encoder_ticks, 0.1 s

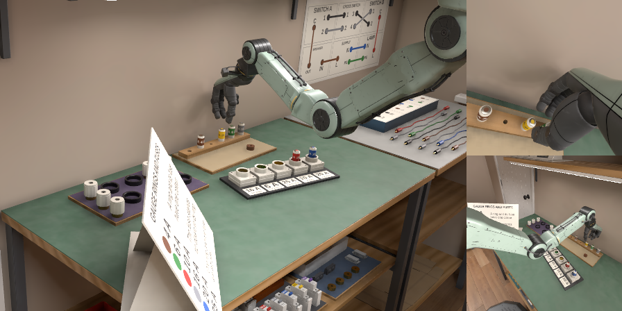R joints 22 41 71 -4 -77 6, 776 -275 112, -2 1 -100, 88 -47 -2, 29, tips 19 32 149, 31 80 150, 8 81 150, -13 48 79. Torso joints 664. Base. Camera -130 1282 723, 45 -81 -38, -86 -51 8
2298,2520,2856,2004,1175,2116,29,19,32,149,31,80,150,8,81,150,-13,48,79,664,0,0,2048

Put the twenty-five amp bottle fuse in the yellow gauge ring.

2296,2519,2839,2002,1205,2115,30,19,32,149,31,81,150,8,81,150,-13,48,80,664,0,0,2048
